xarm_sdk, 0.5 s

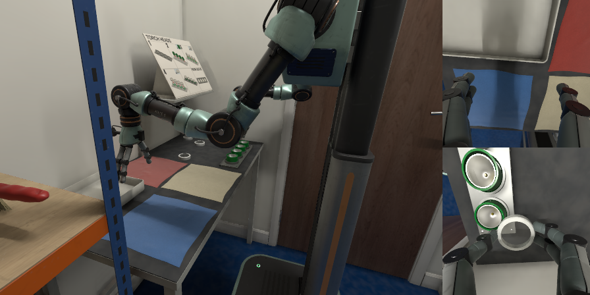R 374 -440 826, 0 0 -100, 100 -4 0, 54, tips 0 -37 146, 12 34 147, -12 35 147. L 544 237 875, 0 0 -100, 0 -100 0, 126, tips 0 75 145, 12 -74 147, -12 -74 147. Base. Camera 58 830 1216, 29 -89 -34, -95 -32 3
right.set_servo_cartesian([374.4, -440.4, 825.5, 179.8, 0.2, 87.9])
right.set_gripper_position(365)
right.move_thumb(0.0, -37.2, 145.5)
right.move_index(11.5, 33.6, 146.5)
right.move_middle(-11.5, 34.5, 146.6)
left.set_servo_cartesian([544.1, 237.1, 875.3, -179.9, 0.2, 0.0])
left.set_gripper_position(850)
left.move_thumb(0.0, 75.2, 145.4)
left.move_index(11.5, -74.1, 146.5)
left.move_middle(-11.5, -74.1, 146.5)
base.move(0.0, 0.0, 0.0)

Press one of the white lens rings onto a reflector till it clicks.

right.set_servo_cartesian([332.2, -417.7, 822.0, 180.1, 0.0, 87.9])
right.set_gripper_position(267)
right.move_thumb(0.0, -29.3, 143.9)
right.move_index(11.5, 27.5, 145.5)
right.move_middle(-11.5, 27.4, 145.6)
left.set_servo_cartesian([544.2, 237.0, 875.4, -180.0, 0.1, 0.0])
